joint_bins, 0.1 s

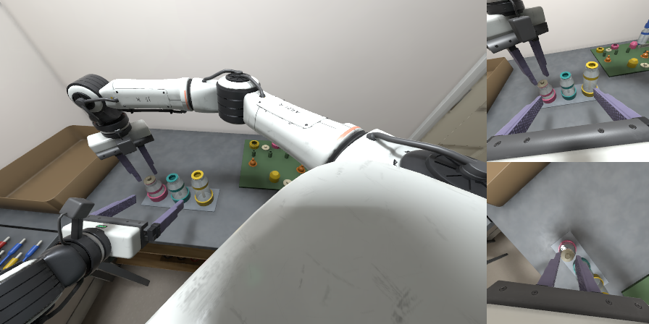R joints 90 13 -88 58 -92 91 -126, 588 -95 128, 2 0 -100, -15 -99 0, 37. L joints 79 35 -99 122 -151 42 -121, 458 -65 133, 48 -66 -57, -81 -59 0, 128. Torso joints 376. Base. Head -47 45. Camera 125 -59 527, 48 -51 -71, -73 -68 0

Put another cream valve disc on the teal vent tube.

133 135 130 136 131 134 129 83 128 128 128 128 128 128 128 255 128 128 128 128 128 128
